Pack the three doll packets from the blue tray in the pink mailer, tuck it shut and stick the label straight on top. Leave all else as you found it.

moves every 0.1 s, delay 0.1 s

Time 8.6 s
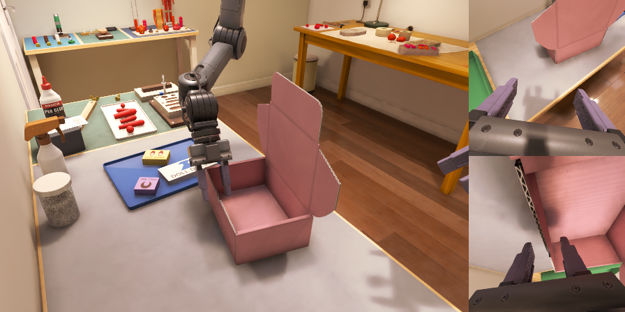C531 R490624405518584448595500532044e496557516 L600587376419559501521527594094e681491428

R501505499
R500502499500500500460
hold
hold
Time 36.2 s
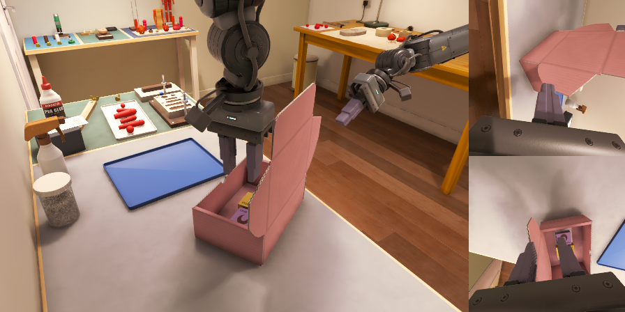C531 R505579366503600505413500549036e477493430 L567593445434559454445420476000e685527460

R513500491e520494495 L495501511507493502500
R506500496e508497498 L497500504
L499500501500499500500
hold
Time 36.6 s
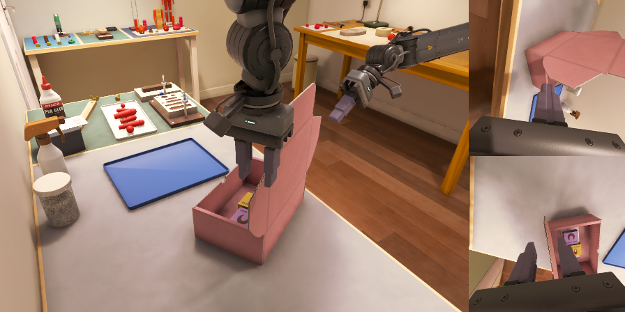C531 R510579363503600505413500549036e488489426 L565593450437562453450421464000e681532464

hold
hold
R500506500 L498500498
R500514500 L495500496
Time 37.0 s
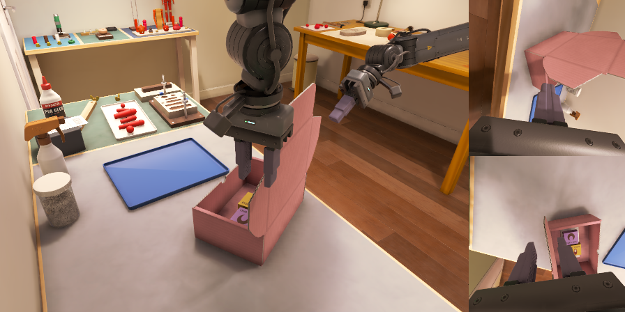C531 R510579363503600505413500549036e488489426 L566593450437562453450421463000e681532464

R500522500e509506501 L491500493
R500526500500500500464e513505499 L487500491
R501522500 L486500490
R500515500 L487500490
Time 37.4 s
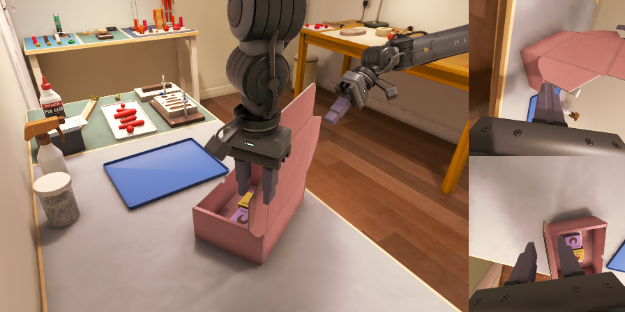C531 R510589363503600505413500549036e492492426 L561593447437562453450421464000e678534462

R500508500 L490499492
L493500495
hold
L499500500
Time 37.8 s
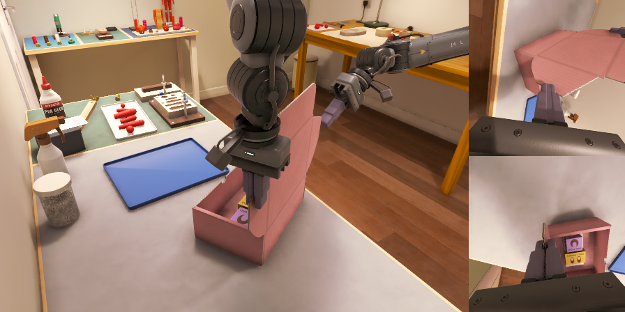C531 R510592363503600505413500549006e495494426 L557593443437562453450421464000e675536460

hold
hold
R498500501500506500500 L496500501
R495500502500512500500 L492500503500499500500e492505498
R493500505500517500500 L489500504
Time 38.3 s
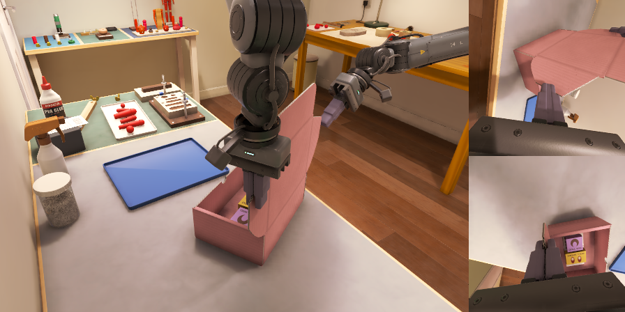C531 R510592363503600505414500550006e494494426 L557593444437562453450421464000e674536460

R492500507500522500500 L488500504500498500500
R493501508500524500500 L485500504500497501500
R493501509500525500500 L483500504500497501500
R494501511500526500500 L482500501500497500500
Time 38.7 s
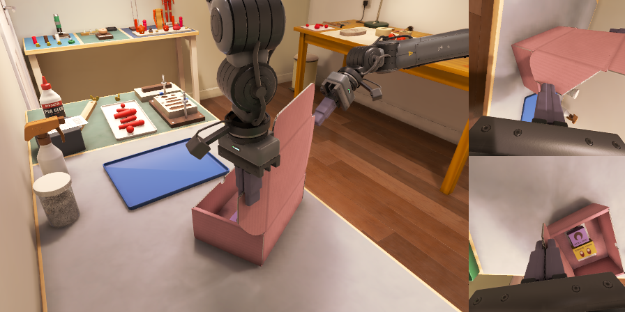C531 R507592365504600503431500573006e485495429 L552593445438562452451421462000e668541461

R495501512501527500500 L481500499500497500500
R497501514501528500500 L480500496500497500500
R498501514500528500500 L480500494499497500500
R499501515500528500500 L480500492499497500500
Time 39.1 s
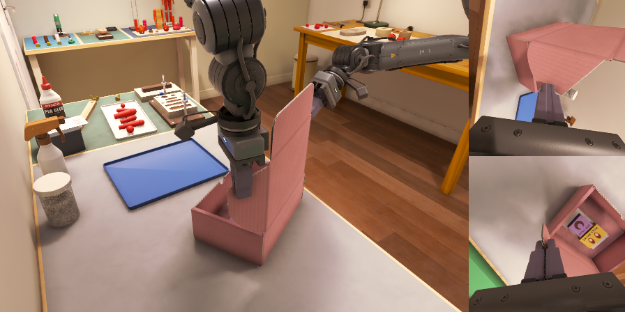C531 R504592370505600501472500596006e474498433 L543593446440562449453421460000e659546463

R500501515501529499500e482505510 L481500491500497500500
R501501514500528498500e481501510 L482500489500497500500
R501502514500527498500 L483501489500497500500
R500503514499526496500 L483502491500497500500
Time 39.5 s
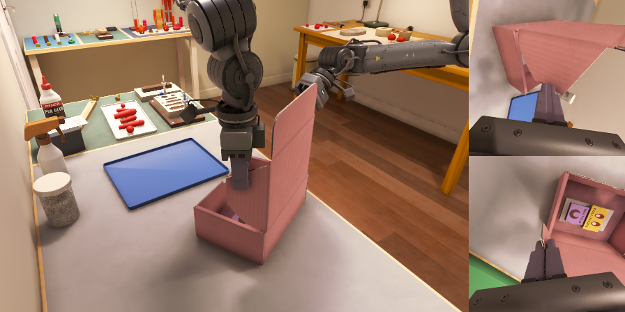C531 R503592376506600498515501599006e465500437 L534593443443562446455421458000e650550463

R499504514498525493500 L484504493500497500500
R496505514497521491500 L484506496e483503499
R495507513497517490500 L485508498499499501500e484503499
R494508510496512488500 L487510499
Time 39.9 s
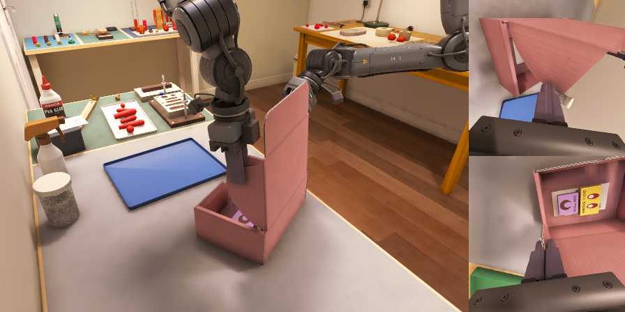C531 R502593382513599492550500587006e455505447 L527595440445562445456422456000e642552463

R492510509495507487500 L488513503500499500500
R490512508493503486500 L489515505
R489514508492501485500 L489517506
R489515507492500485500 L490519506
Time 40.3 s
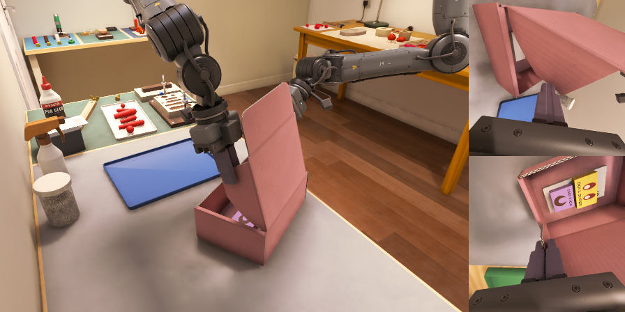C531 R499597386531593482560496580006e444509461 L521600440445561443457421456000e635554465

R489516506491500485500 L491519506
R490517506491500486500 L492518504
R492516505492499487500 L494517503
R494513503493498490500 L496514503
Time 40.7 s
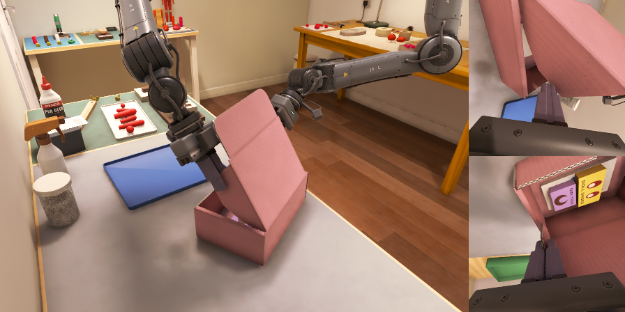C531 R494603389551580470559492580006e438514474 L517609442445561443457421456000e630555468

R495510501494497494500 L499511504
R496507499494494499500 L501506504500501500500
R497504497494493502500 L502502504
R499502498496495502500
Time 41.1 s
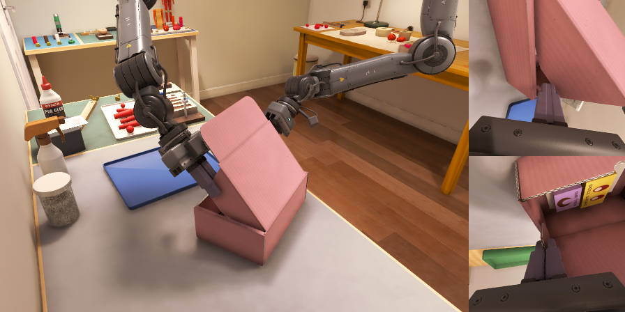C531 R492607389561571465554495584006e438516477 L516614444445561444457421456000e629556470

L500500501
R500501500
hold
L501499500
L506496503500502500500
